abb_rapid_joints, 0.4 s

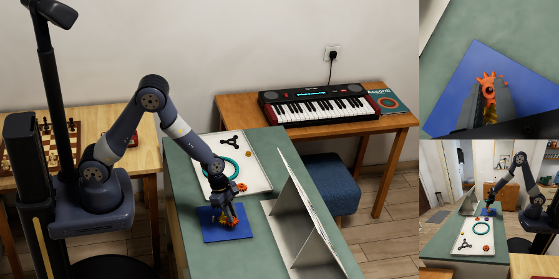R joints 15 39 100 -33 23 -120, 515 -171 67, 29 -30 -91, -72 -69 0, 16. Torso joints 509. Base. Camera 140 -1382 1378, 18 77 -61, 98 -21 3
MoveAbsJ [15.1,39.3,100.1,-33.1,22.5,-120.2], vmax, fine, tool0;
g_MoveTo 15.8;
Set_torso [509.4];
Set_base [0.0,0.0,0.0];

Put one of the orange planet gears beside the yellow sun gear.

MoveAbsJ [15.0,40.6,100.2,-35.2,21.4,-117.9], vmax, fine, tool0;
g_MoveTo 0.0;
Set_base [0.0,0.2,0.0];
